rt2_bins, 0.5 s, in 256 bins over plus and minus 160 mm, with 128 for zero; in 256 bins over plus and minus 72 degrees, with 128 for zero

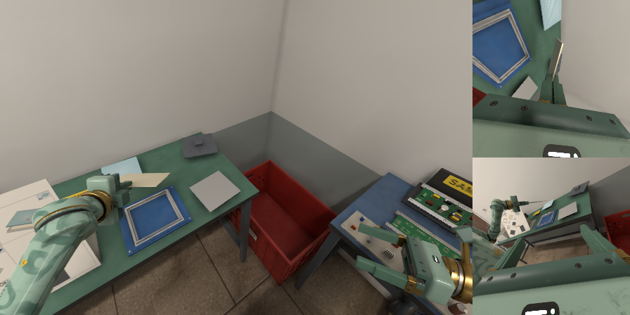R 321 -264 232, 48 85 -19, 78 -52 -35, 110. L 462 326 226, 84 9 -53, 54 2 84, 1. Base. Camera 128 3 648, 74 3 -67, 4 -100 0

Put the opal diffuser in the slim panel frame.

0 128 128 128 128 128 128 0 125 121 107 130 128 162 255 128 128 128
